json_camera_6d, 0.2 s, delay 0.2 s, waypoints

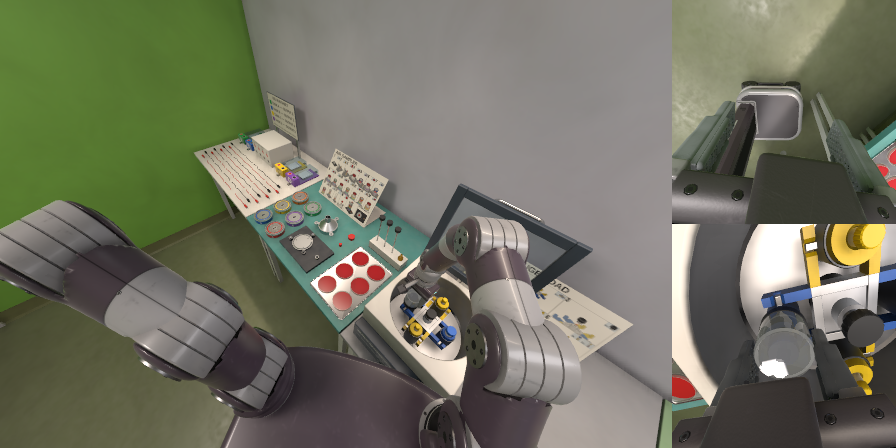R 281 261 805, 0 69 73, 59 59 -56, 55. L -425 306 624, -1 68 73, 43 -66 62, 94. Base. Camera 1732, 0 -68 -73
{"right": {"position": [0.281, 0.261, 0.805], "rotation": [0.810, -0.428, 0.402, 0.587, 0.589, -0.555], "gripper": 0.055}, "left": {"position": [-0.425, 0.306, 0.624], "rotation": [-0.903, -0.320, 0.286, 0.429, -0.659, 0.618], "gripper": 0.094}, "base": [0.000, 0.000, 0.000]}

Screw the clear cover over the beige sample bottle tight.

{"right": {"position": [0.281, 0.262, 0.805], "rotation": [0.982, -0.137, 0.130, 0.189, 0.715, -0.674], "gripper": 0.049}, "left": {"position": [-0.424, 0.306, 0.623], "rotation": [-0.903, -0.321, 0.285, 0.429, -0.659, 0.617], "gripper": 0.094}, "base": [0.000, 0.000, 0.000]}
